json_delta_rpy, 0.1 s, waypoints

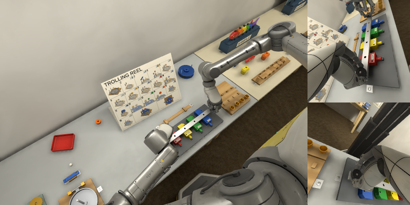R 435 -195 75, 0 -1 -100, -97 25 0, 24, tips 15 29 134, 26 69 136, 6 68 135, -11 45 62. L 435 138 75, 1 1 -100, -51 86 1, 24, tips 15 -28 134, 26 -68 135, 6 -67 134, -11 -45 62. Base. Camera 156 422 952, 47 -35 -81, -60 -80 -1

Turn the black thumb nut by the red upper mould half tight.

{"right": {"position": {"x": 0.3, "y": 0.6, "z": 0.2}, "rotation": {"roll": 0.5, "pitch": 0.0, "yaw": -25.5}, "grip": 0.09, "thumb": {"thumb_x": 1.1, "thumb_y": 20.3, "thumb_z": -6.1}, "index": {"index_x": -2.2, "index_y": -11.1, "index_z": -3.1}, "middle": {"middle_x": -0.3, "middle_y": -9.2, "middle_z": -4.0}, "ring": {"ring_x": 0.0, "ring_y": 0.1, "ring_z": -0.3}}, "left": {"position": {"x": -0.8, "y": 0.7, "z": 0.2}, "rotation": {"roll": -0.5, "pitch": 0.6, "yaw": -25.5}, "grip": 0.09, "thumb": {"thumb_x": 1.0, "thumb_y": -21.9, "thumb_z": -6.1}, "index": {"index_x": -1.8, "index_y": 11.7, "index_z": -3.7}, "middle": {"middle_x": -0.1, "middle_y": 8.5, "middle_z": -3.6}, "ring": {"ring_x": 0.0, "ring_y": -1.0, "ring_z": -2.0}}, "base": {"forward": -0.1, "left": -0.4, "turn_left": 0.0}}
